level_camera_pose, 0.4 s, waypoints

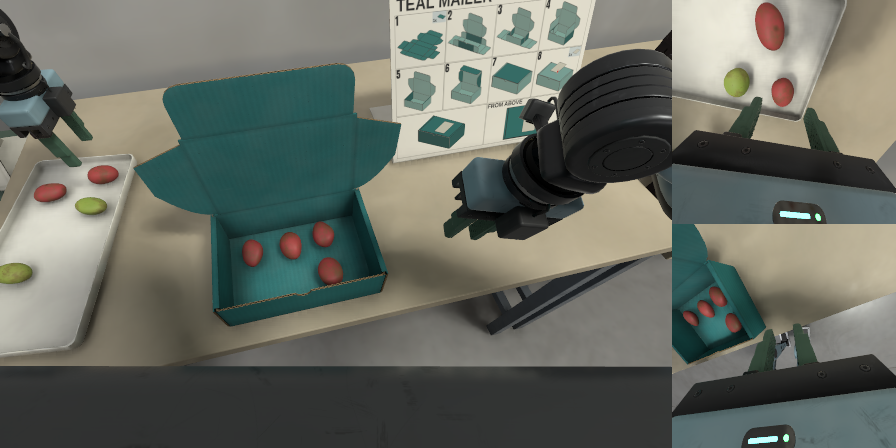R 170 358 223, -18 97 15, 98 18 1, 26. L -484 426 446, 1 100 -1, -12 1 99, 59. Base. Camera 1297, 0 84 54, 100 0 0
R542589306482597515598518501026 L379606361501600499488501599059 B500500500

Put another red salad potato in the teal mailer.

R542590306 L379615361500600500488500599058
